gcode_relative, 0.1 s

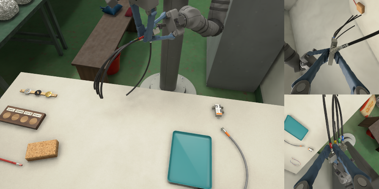R 653 -85 336, -6 3 -100, -65 -76 1, 10. L 608 -71 313, 81 -55 20, 48 44 -75, 16. Camera 1228 13 753, -61 -13 -78, -16 99 -4

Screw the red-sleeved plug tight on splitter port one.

T1 G91 G1 X0.0 Y0.0 Z0.0 A0.0 B0.0 C0.0 S7.3
T2 G91 G1 X3.2 Y3.6 Z-2.1 A9.6 B-8.2 C0.8 S0.2
